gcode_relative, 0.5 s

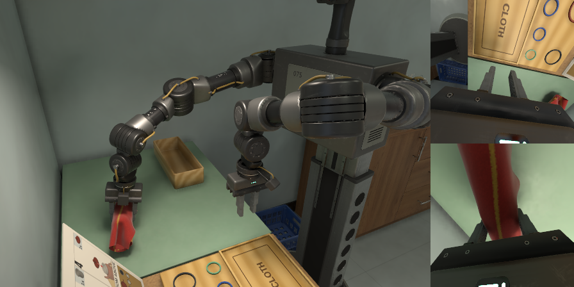R 698 -239 66, 15 -6 -99, -91 38 -16, 57. L 427 68 182, 0 0 -100, 99 -16 0, 30. Camera 874 578 723, -50 -75 -44, -83 55 1

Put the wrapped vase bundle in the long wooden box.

T1 G91 G1 X-63.4 Y-51.6 Z53.2 A0.5 B1.6 C3.0 S47.4
